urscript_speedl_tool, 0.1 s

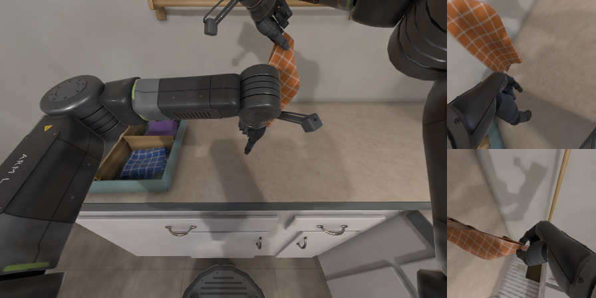R 163 78 479, 76 65 -6, 8 0 100, 0, tips 13 41 123, 19 53 125, 7 45 62, -10 43 56, -22 42 51. L 82 302 338, -14 99 5, -36 0 -93, 31, tips 15 -15 124, 15 -79 125, 7 -44 74, -10 -40 66, -22 -39 59. Base. Head 0 42. Camera 434, 0 69 72, 100 0 0

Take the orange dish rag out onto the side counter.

speedl(in_tool([0.000, 0.000, 0.000, 0.00, 0.00, 0.00]), a=5) # right
rq_move(255) # right
set_thumb([0.000, 0.000, 0.000]) # right
set_index([0.000, 0.000, 0.000]) # right
set_middle([0.000, 0.000, 0.000]) # right
set_ring([0.000, 0.000, 0.000]) # right
set_little([0.000, 0.000, 0.000]) # right
speedl(in_tool([-0.035, 0.006, 0.011, -0.08, 0.49, -0.35]), a=5) # left
rq_move(172) # left
set_thumb([0.000, 0.000, 0.000]) # left
set_index([0.000, 0.000, 0.000]) # left
set_middle([0.000, 0.000, 0.000]) # left
set_ring([0.000, 0.000, 0.000]) # left
set_little([0.000, 0.000, 0.000]) # left
set_base([0.000, 0.000, 0.00])
set_head([0.00, 0.00])
